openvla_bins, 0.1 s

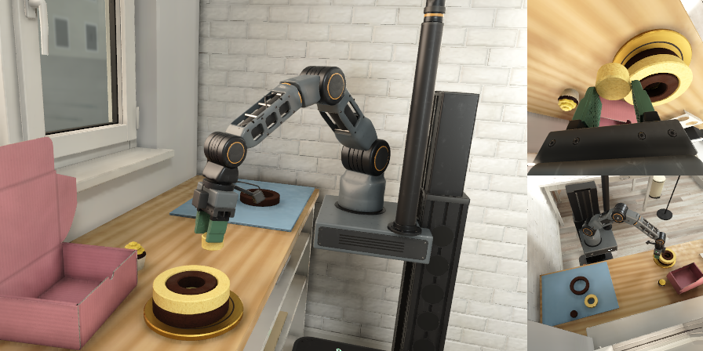R -121 126 930, -20 97 13, 55 23 -80, 47. Base. Camera 475, 5 -97 -23

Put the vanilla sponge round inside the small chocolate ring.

124 132 111 127 120 126 127 128 128 128
